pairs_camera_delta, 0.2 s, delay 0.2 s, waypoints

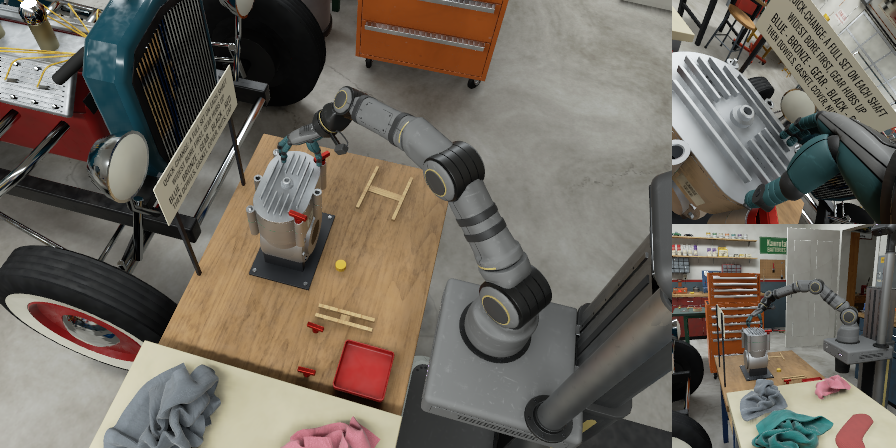R -86 -157 1338, -7 56 83, -99 -13 0, 72, tips 18 -6 104, 20 79 106, 5 78 105. Base. Camera 2028, 1 -56 -83

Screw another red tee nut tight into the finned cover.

position x=-6 y=-9 z=+5 rotation rx=+0.1 ry=+0.0 rz=+0.1 grip=-16 thumb thumb_x=-6 thumb_y=+11 thumb_z=+1 index index_x=+0 index_y=+0 index_z=+0 middle middle_x=+0 middle_y=+1 middle_z=+0 | base forward=+0 left=+1 turn_left=+0.0
